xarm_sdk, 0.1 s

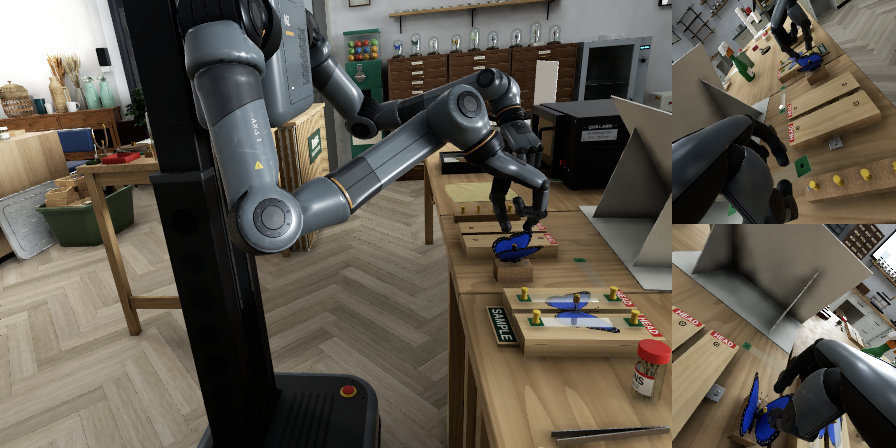R 513 -147 104, 0 -1 -100, 99 -12 0, 9, tips 17 28 124, 25 63 125, 6 44 74, -13 40 66. L 579 153 94, 1 0 -100, -34 94 0, 7, tips 17 -29 108, 25 -61 110, 6 -44 68, -13 -41 61. Base. Camera 323 -887 395, -16 92 -35, 99 13 -8
right.set_servo_cartesian([512.8, -146.9, 104.4, 179.8, 0.6, 83.1])
right.set_gripper_position(77)
right.move_thumb(16.9, 28.0, 123.7)
right.move_index(24.9, 62.6, 125.1)
right.move_middle(5.6, 43.8, 74.4)
right.move_ring(-13.1, 40.3, 66.2)
left.set_servo_cartesian([578.8, 153.4, 94.4, 179.9, 0.5, -160.1])
left.set_gripper_position(63)
left.move_thumb(16.8, -28.8, 107.6)
left.move_index(25.2, -60.7, 109.5)
left.move_middle(5.6, -44.1, 68.4)
left.move_ring(-13.3, -41.2, 60.8)
base.move(0.0, 0.0, 0.0)

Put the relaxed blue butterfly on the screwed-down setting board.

right.set_servo_cartesian([511.5, -146.7, 98.3, 179.9, 0.6, 83.1])
right.set_gripper_position(64)
right.move_thumb(16.8, 29.1, 123.7)
right.move_index(24.9, 62.9, 125.1)
right.move_middle(5.6, 43.8, 74.5)
right.move_ring(-13.2, 40.3, 66.4)
left.set_servo_cartesian([578.9, 153.4, 94.2, 179.9, 0.5, -160.1])
left.set_gripper_position(31)
left.move_thumb(17.2, -30.9, 106.4)
left.move_index(25.1, -58.2, 108.3)
